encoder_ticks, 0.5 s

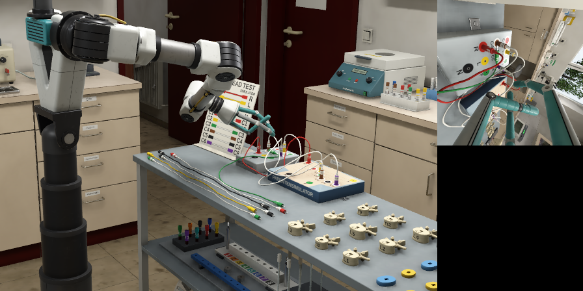R joints 81 18 -123 91 25 -91 139, 728 -143 127, 72 -50 -49, 32 -38 87, 43, tips 0 53 154, 14 8 200, -13 8 200. Torso joints 485. Base. Camera -838 -1829 763, 60 75 -28, 79 -62 2
2969,2252,647,3084,2337,1015,3634,43,0,53,154,14,8,200,-13,8,200,485,0,0,2048

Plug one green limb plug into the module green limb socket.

2975,2296,676,3132,2408,1071,3559,43,0,53,154,13,7,200,-13,8,200,485,0,0,2048
